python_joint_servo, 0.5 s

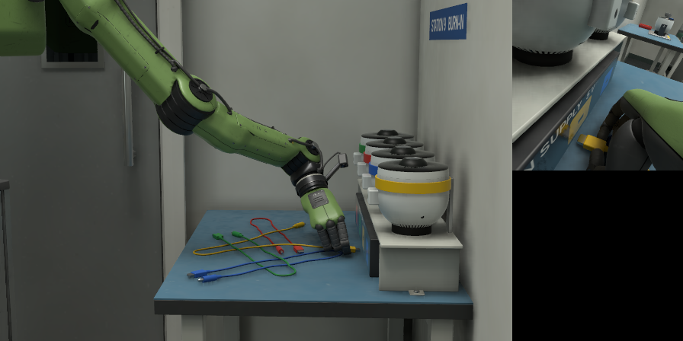R joints 10 39 51 -81 143, 321 -633 -4, 18 -30 -94, -86 -51 0, 3, tips 18 33 105, 18 60 107, 6 43 70, -10 40 62. Torso joints 806. Base. Camera -1112 -1222 406, 87 48 -16, 48 -88 -1
arm.servo_j([0.169, 0.679, 0.892, -1.412, 2.487])
arm.gripper.move(0.003)
arm.move_thumb(0.018, 0.033, 0.105)
arm.move_index(0.018, 0.060, 0.107)
arm.move_middle(0.006, 0.043, 0.070)
arm.move_ring(-0.010, 0.040, 0.062)
torso.move(0.806)
base.move(0.000, 0.000, 0.000)

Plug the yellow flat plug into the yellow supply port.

arm.servo_j([0.069, 0.719, 1.095, -1.505, 2.600])
arm.gripper.move(0.000)
arm.move_thumb(0.018, 0.037, 0.104)
arm.move_index(0.019, 0.054, 0.105)
arm.move_middle(0.006, 0.043, 0.064)
arm.move_ring(-0.010, 0.041, 0.057)
